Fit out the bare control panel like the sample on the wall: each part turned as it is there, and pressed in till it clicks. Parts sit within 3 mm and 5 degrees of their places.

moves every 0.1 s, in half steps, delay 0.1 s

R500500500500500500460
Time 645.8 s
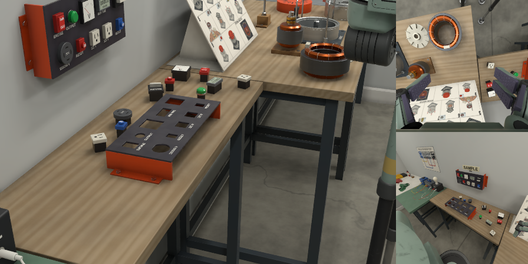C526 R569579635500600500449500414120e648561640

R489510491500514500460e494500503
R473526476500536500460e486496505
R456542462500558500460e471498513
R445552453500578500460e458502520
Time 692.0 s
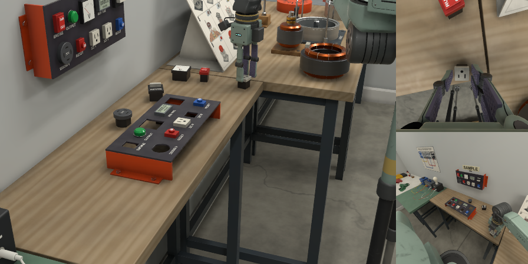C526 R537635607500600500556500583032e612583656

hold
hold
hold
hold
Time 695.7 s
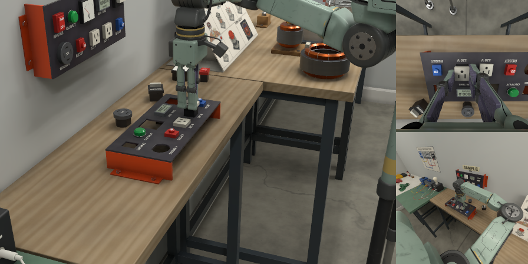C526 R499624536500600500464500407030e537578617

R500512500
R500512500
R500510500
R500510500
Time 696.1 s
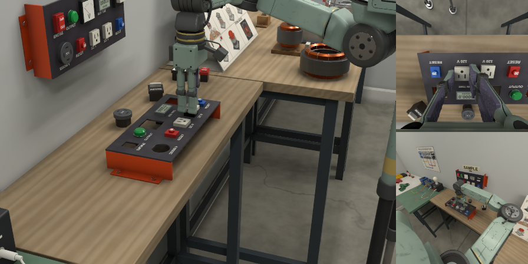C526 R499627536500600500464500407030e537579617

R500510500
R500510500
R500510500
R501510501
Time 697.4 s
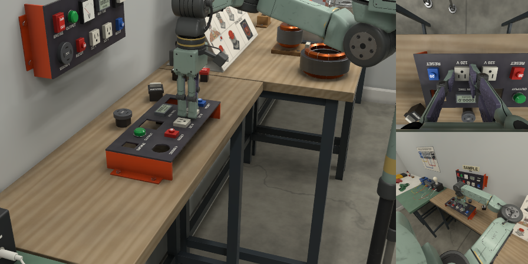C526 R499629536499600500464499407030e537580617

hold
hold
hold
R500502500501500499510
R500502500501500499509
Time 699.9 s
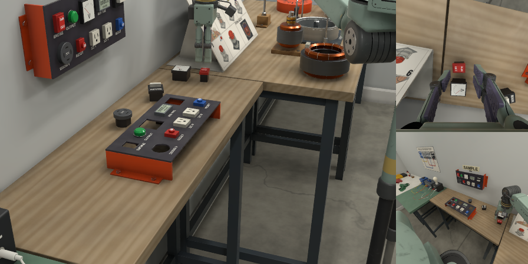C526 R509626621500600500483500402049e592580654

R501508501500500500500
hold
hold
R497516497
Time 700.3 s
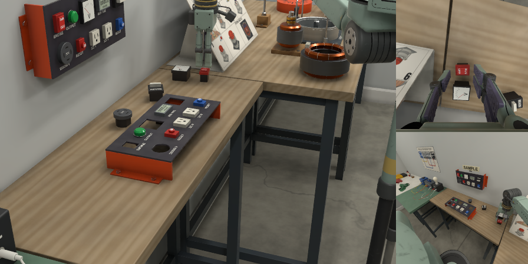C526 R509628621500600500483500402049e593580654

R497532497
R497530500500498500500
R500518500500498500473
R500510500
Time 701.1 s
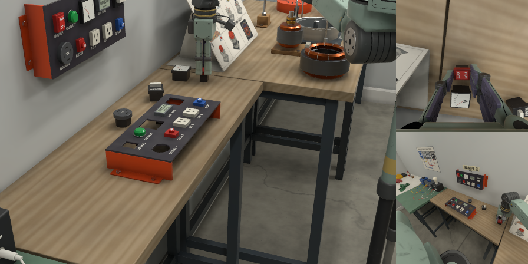C526 R509635621500600500483500401035e592583655

hold
R500472497500504500500
R496442490500512500500
R487424463500522500500
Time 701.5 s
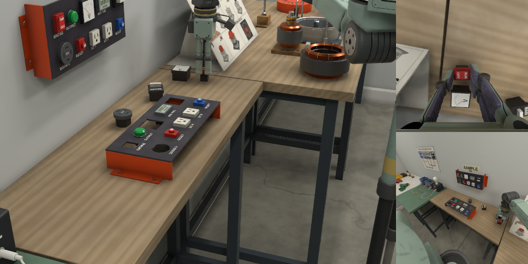C526 R509630621500600500481500402034e592580654

R478422433500532500500
R469440408500536500500
R465460395500540500500
R462474385500544500500
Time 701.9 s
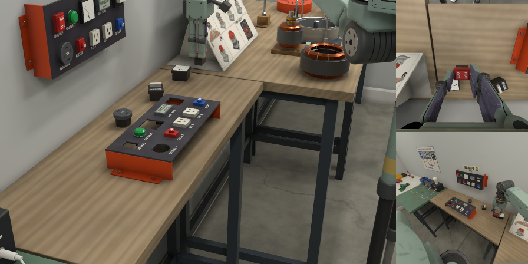C526 R503616605500600500458500409034e579569647

R462486385500546500500
R460492384499548501500
R462496385499548501500e420496446
R462498385499550501500e420500441
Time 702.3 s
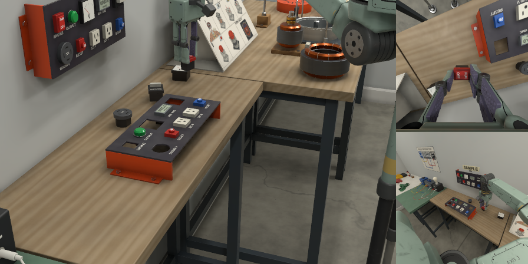C526 R495613580500600501429501429034e561563635

R460502381499552501500e417506432
R462500385499550501500e422512428
R462500385499550501500
R463500387500550503500
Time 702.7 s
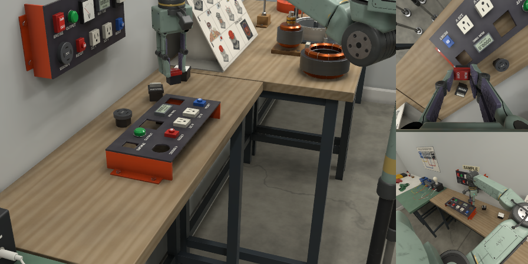C526 R486613554501600500408501461034e544564618

R462500385500550503500
R462502385499548501500
R460506384499546501500
R460508384500544503500
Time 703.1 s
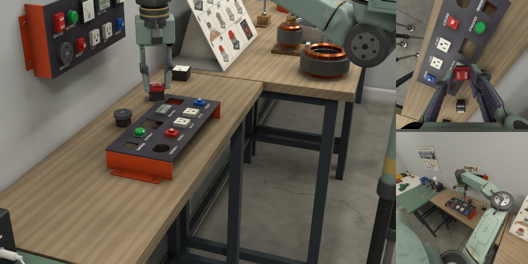C526 R478613529501600500400501497034e532562595

R461510388500542503500
R464518397499538501500
R468528410499532501500
R477534440500522503500
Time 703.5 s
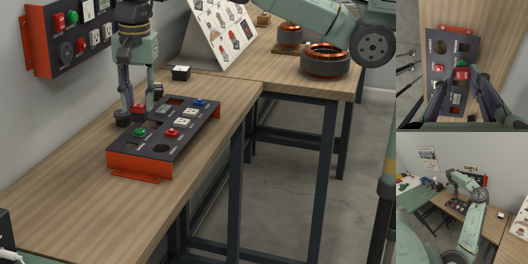C526 R470616505501600500404501527034e526566571

R487532468500512503500
R493520490499506501500
hold
hold
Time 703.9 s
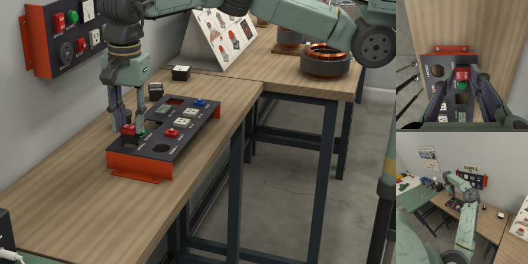C526 R467622498500600500406500535034e525569567

hold
hold
R500504500
R501510501
R500512503
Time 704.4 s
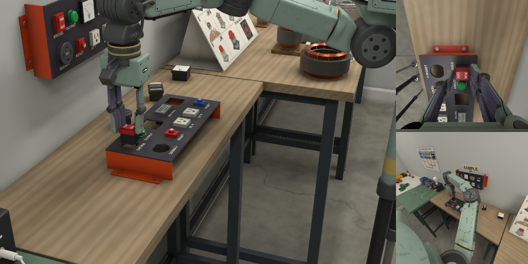C526 R467622498500600500406500535034e525569567

R499510501
R500510500
R500512500
R500512500
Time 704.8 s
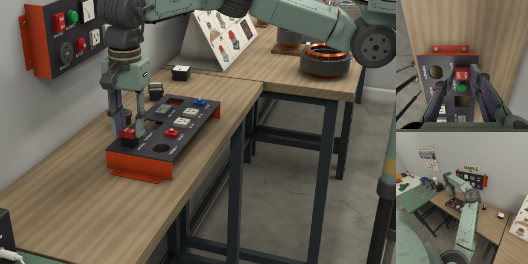C526 R468624498500600500406500535034e525570568

R500510500
R500510500
R500510500
R500512500
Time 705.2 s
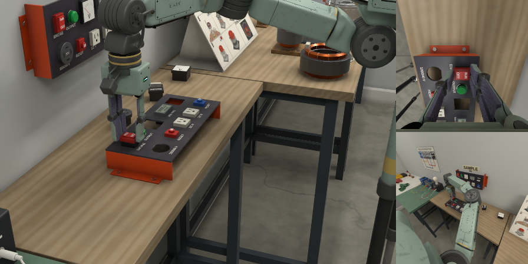C526 R467627498500600500406500535034e524571568

R500510500
R500510500
R500510500
R500512500
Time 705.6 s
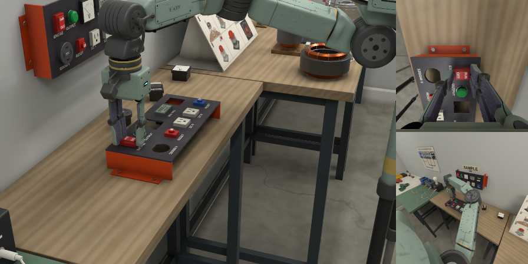C526 R467629498500600500406500535034e524572568

R500516500
R500522500
R500526500
R500530500
R500536500
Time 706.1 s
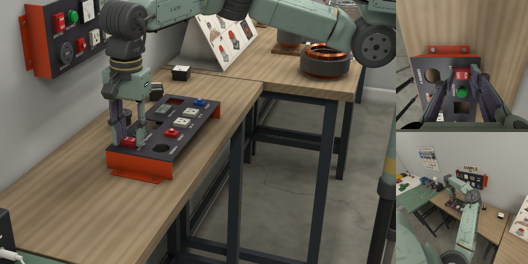C526 R468629498499600500406499535034e524572569

R499540501
R497504500500500500500
R497502500500500500500
hold
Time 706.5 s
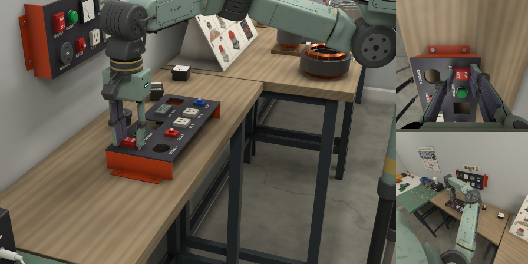C526 R467629498499600500406499535034e524572569

hold
hold
hold
R500500500
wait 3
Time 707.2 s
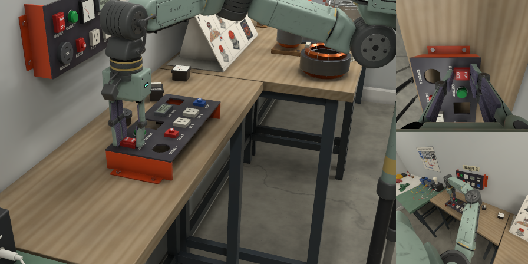C526 R467629498499600500406499535034e524572569

hold
R500500500500500500510
R500500500500500500508
hold
hold
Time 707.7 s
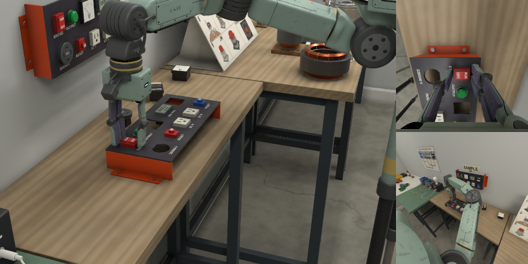C526 R467629498499600500407499535042e524572569

R500488503
R500464506501498499500
R502446528501494499513
R505442567500490500500
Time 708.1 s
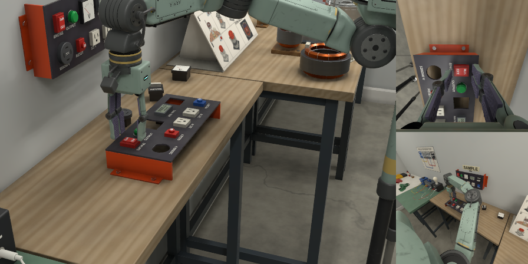C526 R468622501500600500406500533043e525569570

R508456599500486500500
R510474614499484499500
R510488619500482497500
R510494622501482499500
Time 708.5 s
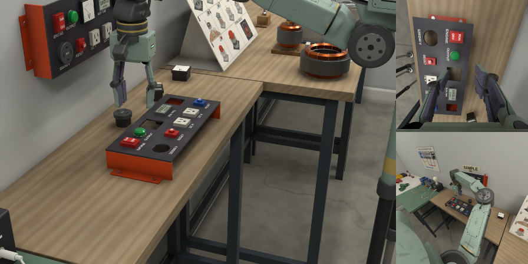C526 R470615524499600500402500522055e530564591

R511500621501480499500
R510500622501480499500
R509502618501482499500
R509502618501482499500
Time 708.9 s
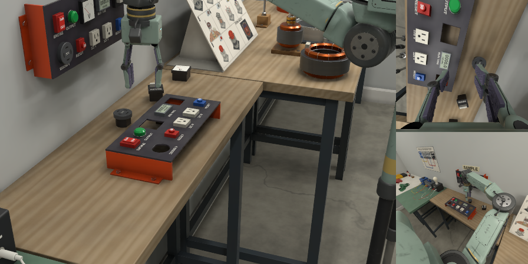C526 R472615551499600500400499508055e539564611

R510506619499482499500
R510512619499482499500
R509526609501484499500
R508540594501486499500
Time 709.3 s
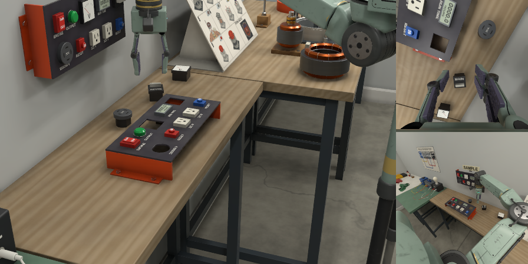C526 R474618576500600499400500494055e549567626

R507550572501488499500
R503548541500492500500
R500534514501496501500
R500518503
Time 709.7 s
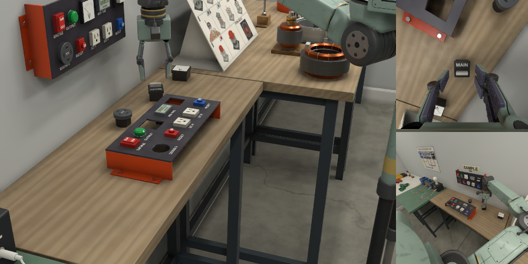C526 R475628587500600500401500488055e553573633

R500504500
hold
hold
R500516500
R500530500
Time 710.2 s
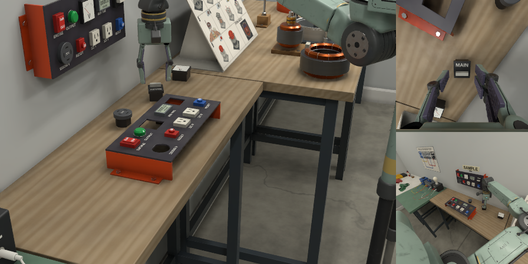C526 R475628587499600500401499488055e553573633

R500530500
R500518500500500500473
R500510500
R500506500
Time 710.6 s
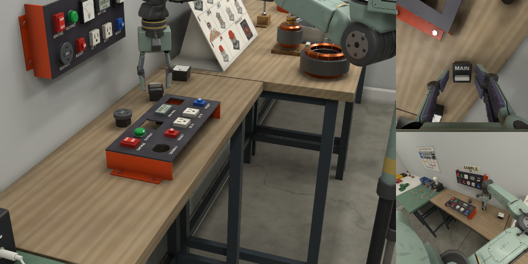C526 R475634587500600500401500488051e553576633

hold
hold
R500474500499514499500
R502448496499532499500
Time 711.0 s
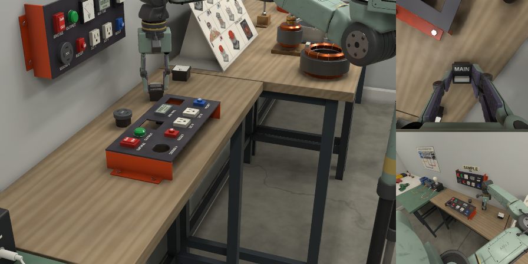C526 R475634587500600500401500489040e553575633

R506430486500560500500
R512432475501584499500
R517446460500594500500e498470483
R523460448500598500500e496482487
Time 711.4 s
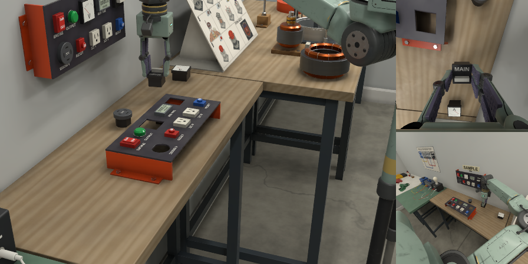C526 R477620583500600500408500539040e554566630

R526478446500598500500e490496490
R528488442500598500500e492490486
R529500437499600499500e488500487
R528504439499598499500e485504487
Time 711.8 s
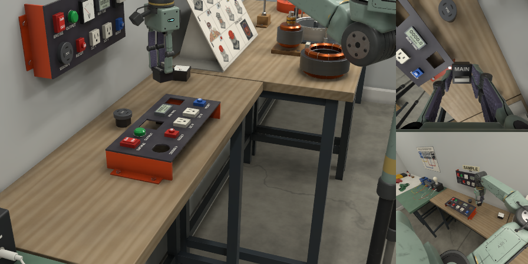C526 R483615570500600501458499591040e552564627

R526510440500594500500e481512488
R525516444500582500500e483508488
R518524458499564501500
R509528478500542500500
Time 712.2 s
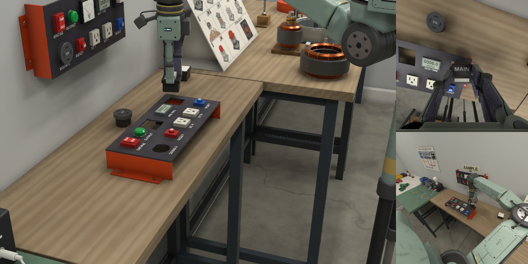C526 R488618558500600500522500597040e548565624

R504518493499520499500
R501506499
hold
hold
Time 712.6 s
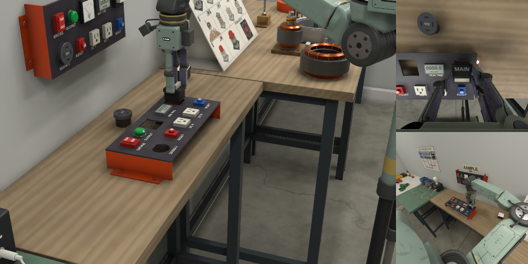C526 R489621556500600500535500594040e548566624

R500502500
R500506500501502501500
R501510499
R501510499500500500500
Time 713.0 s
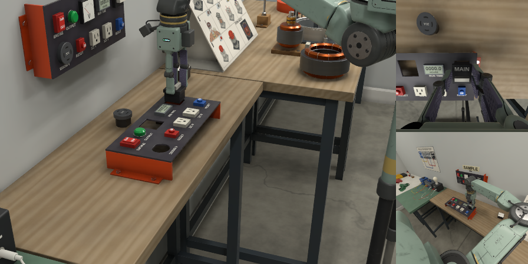C526 R489623556500600500536500593040e548566624

R500510500
R500510500
R500514500
R500512500
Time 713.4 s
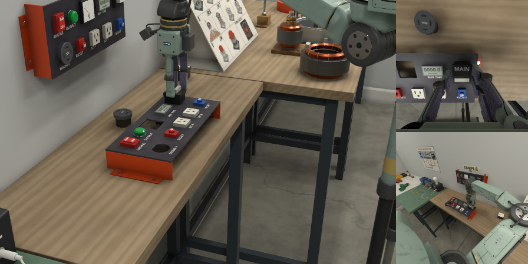C526 R489625556500600500535500594040e548567624

R500510500
R500510500
R500510500
R500510500
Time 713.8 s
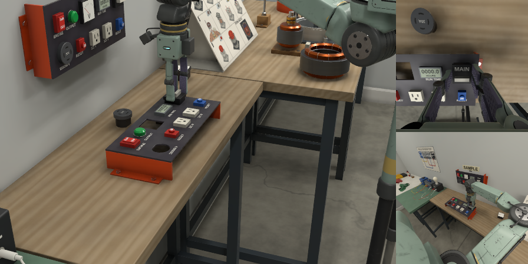C526 R489627556500600500535500593040e548568625

R500512500
R500512500
R500510500
R500516500
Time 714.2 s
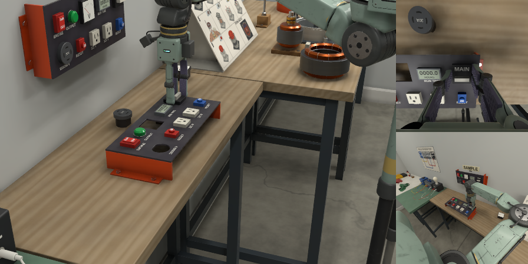C526 R489629556500600500535500594040e547568625

R500520500
R501524501
R501528501
R501532499
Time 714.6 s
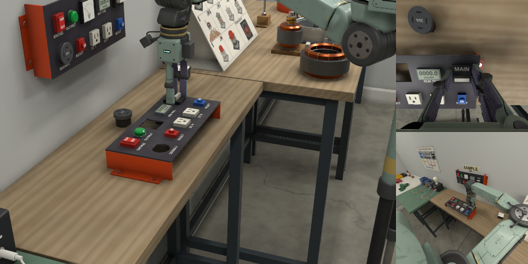C526 R489629556500600500535500594040e547569625

R501536499
R497502500
R500502500
R500502500
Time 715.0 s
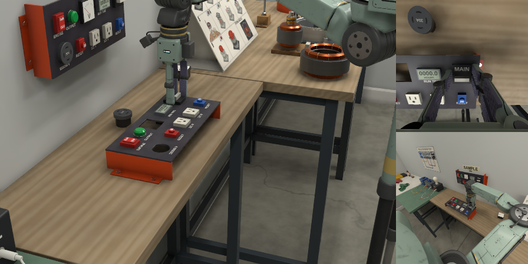C526 R489629556500600500535500594040e548568625

hold
hold
hold
R500502500500500500510
R501502499500500500508
